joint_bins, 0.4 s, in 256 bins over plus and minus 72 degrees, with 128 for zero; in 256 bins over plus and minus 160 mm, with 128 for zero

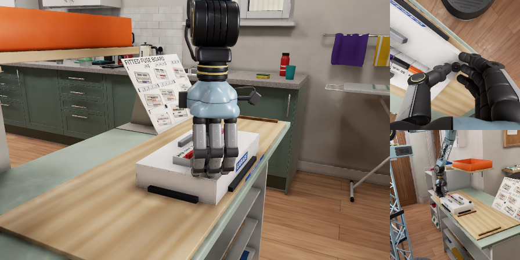R joints 36 80 28 118 -118 32 -4, 509 -51 95, 0 -1 -100, -10 100 -1, 18, tips 0 -19 175, 30 16 176, 0 22 178, -30 16 177. Torso joints 962. Camera 584 564 352, -7 -96 -29, -100 7 2

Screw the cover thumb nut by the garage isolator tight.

144 138 143 129 128 147 190 5 128 130 128 128 126 128 128 126 128 128 126 128 126
